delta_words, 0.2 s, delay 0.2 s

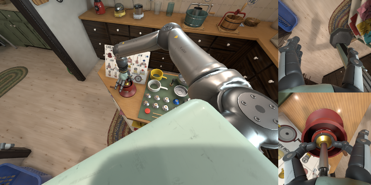R -109 633 498, 1 100 0, -65 0 -76, 40, tips 0 -30 129, 23 94 136, 0 27 130, -23 100 131. L -525 375 -22, 0 100 0, 88 0 48, 126, tips 0 76 145, 23 -74 147, 0 -74 147, -23 -74 147. Base. Head -29 57. Camera 739, 0 84 54, 100 0 0

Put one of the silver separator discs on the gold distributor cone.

R up 40 away 1 tipaway 0 open 5t500498500i500507495m500503501r500504498 L near 1 tipaway 0 B500500500
